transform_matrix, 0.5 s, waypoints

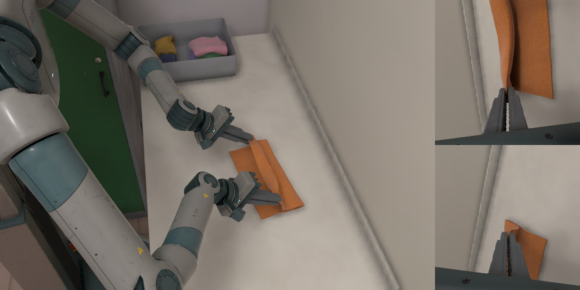R 606 -244 65, 81 6 -58, -58 -5 -82, 3. L 613 -2 69, 78 1 -63, -63 -1 -78, 5. Base. Camera 257 -855 1029, 20 65 -73, 95 -30 -1
right matrix: 0.075 -0.577 0.813 0.606 -0.997 -0.046 0.059 -0.244 0.004 -0.815 -0.579 0.065; gripper: 0.003
left matrix: 0.011 -0.628 0.778 0.613 -1.000 -0.007 0.008 -0.002 0.001 -0.778 -0.628 0.069; gripper: 0.005
base: 0.000 0.000 0.000

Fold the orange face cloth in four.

right matrix: 0.074 -0.561 0.824 0.589 -0.997 -0.045 0.059 -0.243 0.004 -0.826 -0.563 0.049; gripper: 0.000
left matrix: 0.012 -0.617 0.787 0.598 -1.000 -0.009 0.008 -0.001 0.002 -0.787 -0.617 0.055; gripper: 0.007
base: 0.000 0.000 0.001
